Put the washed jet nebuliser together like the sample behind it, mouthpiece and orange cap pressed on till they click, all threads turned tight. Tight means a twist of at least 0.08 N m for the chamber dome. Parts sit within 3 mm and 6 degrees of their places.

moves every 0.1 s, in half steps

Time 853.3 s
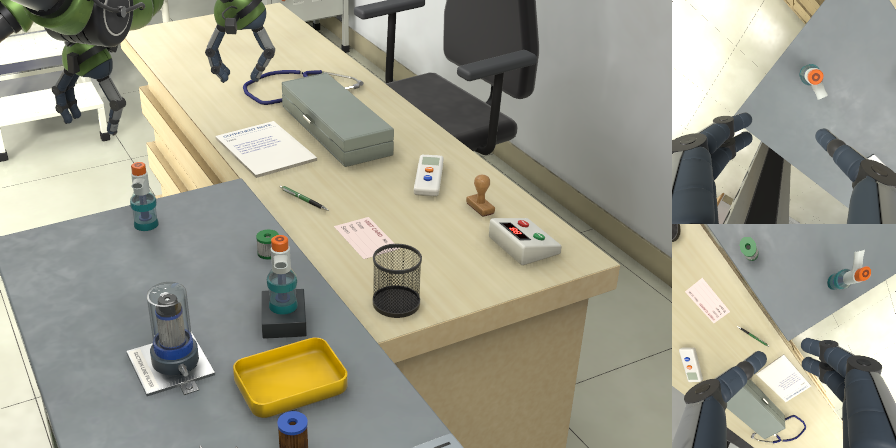C532 R459676663493600499400493502037t500472645i512527647m488527646e417616582 L397685634491600501589508455069t500544645i512457647m488458647e320656593

hold
hold
hold
hold
L499498497
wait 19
L500498496
done
